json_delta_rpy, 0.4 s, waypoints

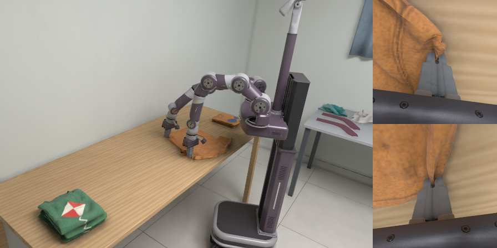R 623 -71 17, 19 -13 -97, 57 82 1, 3. L 424 156 17, 1 1 -100, 57 82 1, 3. Base. Camera 245 1697 920, 13 -90 -41, -98 -17 7

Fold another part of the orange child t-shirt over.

{"right": {"position": {"x": -1.5, "y": -1.5, "z": 9.9}, "rotation": {"roll": 2.6, "pitch": -1.7, "yaw": 0.8}, "grip": 0.01}, "left": {"position": {"x": -2.5, "y": -4.4, "z": 22.5}, "rotation": {"roll": 2.6, "pitch": -1.7, "yaw": -0.1}, "grip": 0.01}, "base": {"forward": 0.2, "left": -0.1, "turn_left": 0.0}}
